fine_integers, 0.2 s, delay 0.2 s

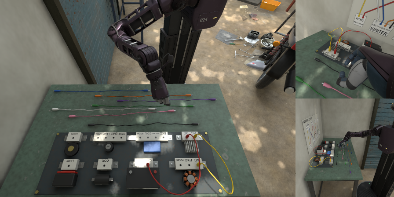R 411 -318 132, 12 40 -91, 96 -26 1, 10, tips 15 23 91, 14 55 91, 5 36 62, -8 34 56, -18 33 50. Base. Camera 704 -507 636, -54 17 -83, 31 95 0
41124,-31777,13186,-22552,-17249,-5023,1001,1476,2337,9087,1448,5547,9130,510,3649,6208,-815,3365,5551,-1792,3286,5024,0,0,0

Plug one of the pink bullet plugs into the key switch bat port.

40979,-31269,11701,-22506,-17229,-4990,1046,1469,2332,9088,1446,5533,9122,560,3639,6259,-818,3360,5543,-1735,3273,4977,-2,8,1
